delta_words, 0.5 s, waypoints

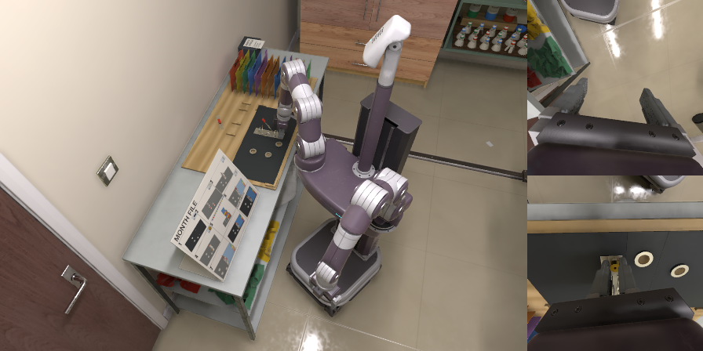R -3 1442 1287, -12 99 2, -15 0 -99, 17. L 128 1368 445, 0 100 0, 66 0 -75, 94. Base. Camera 1482, -5 81 58, 100 6 0

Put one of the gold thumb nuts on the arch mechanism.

R down 8 near 1 close 17 L right 0 B500500500
